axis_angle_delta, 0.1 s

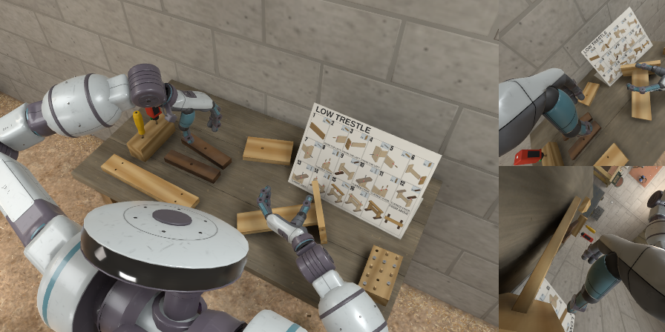R 635 44 126, 95 30 -1, -30 95 -2, 108, tips 21 -7 153, 30 122 155, 6 122 155. L 590 307 330, 0 0 -100, -94 34 0, 60, tips 21 -18 153, 30 -98 155, 6 -99 155. Base. Camera -73 -300 1222, 53 36 -77, 51 -86 -4

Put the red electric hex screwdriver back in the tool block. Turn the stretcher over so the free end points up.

right position: 0.0 0.0 0.0; rotation: -0.73 0.21 0.66 2.7; gripper: 10.3; thumb: 0.0 0.4 0.0; index: 0.0 -0.3 0.0; middle: 0.0 -0.3 0.0
left position: 0.0 0.0 0.0; gripper: 6.0; thumb: 0.0 0.0 0.0; index: 0.0 0.0 0.0; middle: 0.0 0.0 0.0
base: 0.0 0.0 0.0
